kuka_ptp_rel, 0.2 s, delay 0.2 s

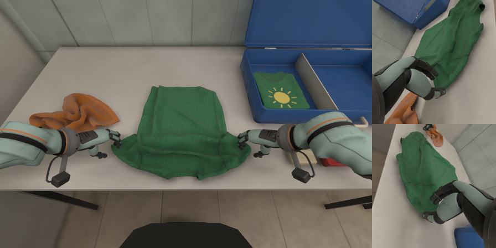R joints 25 67 -20 139 85 -77 31, 383 -188 53, 0 0 -100, 61 79 0, 30, tips 13 18 104, 18 61 105, 4 60 105. L joints 39 93 -45 142 66 -45 45, 386 222 53, 3 -2 -100, -74 67 -4, 30, tips 13 -18 104, 18 -61 105, 4 -61 105. Torso joints 174. Base. Head 0 44. Camera 183 0 497, 55 0 -83, 0 -100 0

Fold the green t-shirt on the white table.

R: PTP_REL {A1 0.73, A2 -0.07, A3 -0.23, A4 -0.40, A5 0.39, A6 -0.20, A7 0.07}
R: GRIP(30.7)
R: SET_index({index_x 0.1, index_y 1.3, index_z -0.2})
R: SET_middle({middle_x 0.0, middle_y 1.2, middle_z 0.1})
L: PTP_REL {A1 0.72, A2 -0.42, A3 0.05, A4 -0.36, A5 0.69, A6 -0.85, A7 0.46}
L: GRIP(29.9)
L: SET_index({index_x 0.0, index_y -1.0, index_z 0.0})
L: SET_middle({middle_x 0.0, middle_y -1.4, middle_z -0.4})
